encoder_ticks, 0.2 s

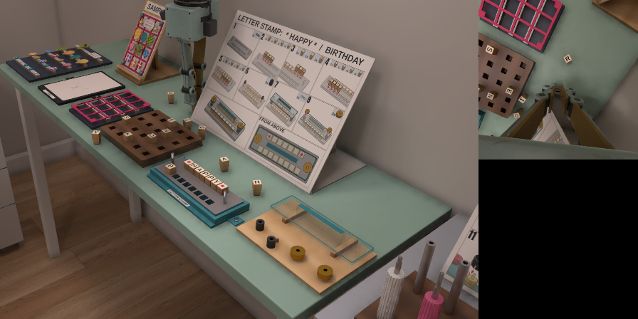R joints -4 62 67 0 50 -105, 1014 75 52, 0 0 -100, 94 34 0, 16. Torso joints 146. Camera 269 -940 615, 57 64 -52, 76 -65 4
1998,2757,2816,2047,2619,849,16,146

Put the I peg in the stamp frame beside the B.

1998,2740,2815,2047,2637,849,12,146
